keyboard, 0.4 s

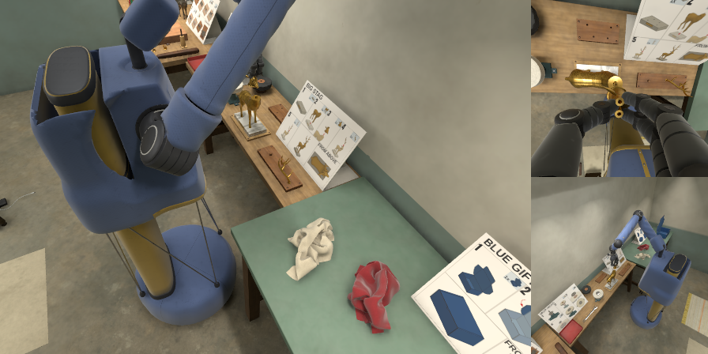R -40 661 1246, 6 99 -10, 45 -11 -89, 3, tips 0 -13 176, 15 12 178, -15 12 178. Base. Camera 1773, 2 72 69, 100 -2 0

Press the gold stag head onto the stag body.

> d12 f36 w9 k1 x3
